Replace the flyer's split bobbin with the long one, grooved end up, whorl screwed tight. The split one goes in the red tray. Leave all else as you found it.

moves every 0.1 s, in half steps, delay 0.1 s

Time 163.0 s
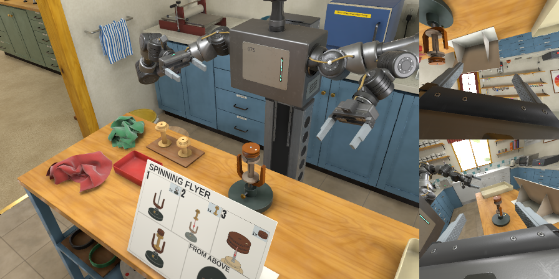C536 R476627530565516425424499434110e415662622 L578645442435550442548467419110e681593500

hold
R500494500 L500494500
R500482500e500482500 L500482500e500482500
R500466500e500466500 L500466500e500466500
R500452502e500454498 L500452500e500454502
R500450502e497452496 L500448502e499452504
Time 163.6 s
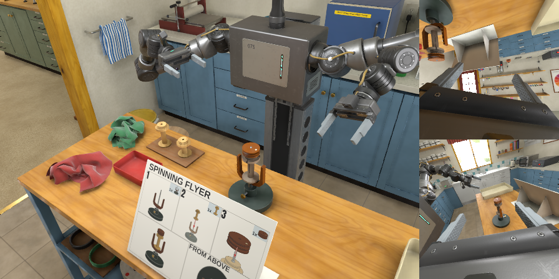C536 R476622530565516425424499434110e415658621 L578640442435550442548467418110e681590500

R500452500e500454498 L500452500e499454504
R500460500e500460500 L500460500e500460500
R500460500e500460500 L500462500e502460498
R500460500e500460502 L500462500e502460498
R502468500e503464504 L500468500e501466496
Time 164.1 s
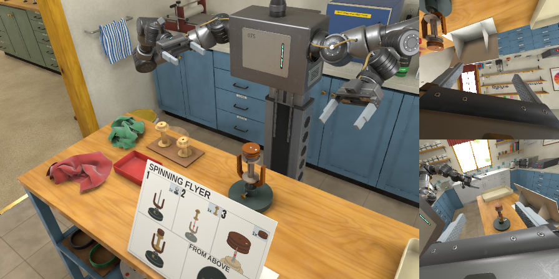C536 R476611530565516425424500434110e415647621 L578629442435550442548467419110e681578500

R500484500e503480506 L500482500e501480494
hold
R500500500 L500500500
R500498500
hold
